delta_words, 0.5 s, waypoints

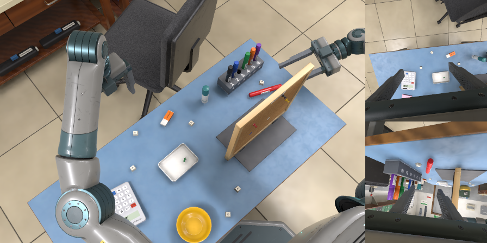R 362 1067 647, -89 34 -29, 31 0 -95, 64. L -205 865 431, 0 100 0, 74 0 67, 128. Camera 1164, -1 92 40, 100 1 0

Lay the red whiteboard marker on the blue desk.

R right 5 up 52 away 2 tipaway 0 L right 0 tipaway 0
